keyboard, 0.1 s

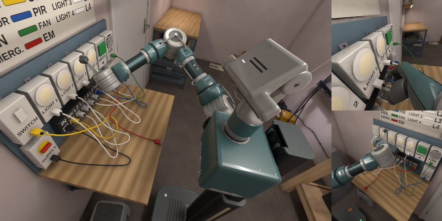R -286 489 611, -69 71 14, 20 0 98, 13, tips 15 27 124, 15 67 125, 7 43 73, -10 40 65, -21 39 58. Base. Camera 738, 11 71 70, 99 -15 0

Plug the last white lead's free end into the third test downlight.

> middle -1 0 1
